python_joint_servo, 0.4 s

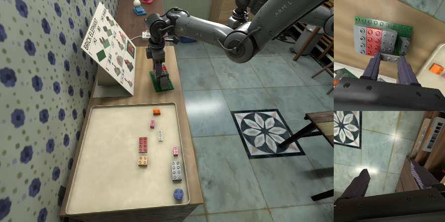R joints 15 -9 -31 78 7 -95 25, 463 7 127, 0 0 -100, 0 100 0, 94. L joints 19 4 18 70 65 -88 -5, 454 444 92, 0 0 -100, -98 21 0, 40. Torso joints 657. Base. Camera -139 708 609, 54 -29 -79, -45 -89 3
right.servo_j([0.263, -0.151, -0.546, 1.356, 0.120, -1.660, 0.445])
right.gripper.move(0.094)
left.servo_j([0.327, 0.070, 0.311, 1.224, 1.140, -1.531, -0.093])
left.gripper.move(0.040)
torso.move(0.657)
base.move(0.000, 0.000, 0.000)

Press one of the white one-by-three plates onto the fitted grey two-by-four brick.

right.servo_j([0.263, -0.151, -0.546, 1.357, 0.120, -1.660, 0.445])
left.servo_j([0.338, 0.048, 0.346, 1.204, 1.127, -1.493, -0.078])
left.gripper.move(0.030)
